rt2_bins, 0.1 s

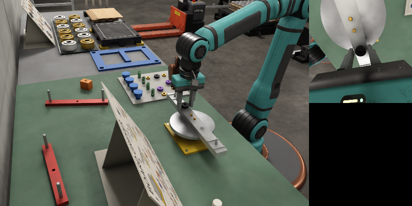R 497 75 92, 0 0 -100, 100 -5 0, 38. Base. Camera 941 796 632, -34 -77 -54, -92 38 4

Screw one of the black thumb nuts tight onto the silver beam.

0 128 128 128 128 128 170 166 128 128 128
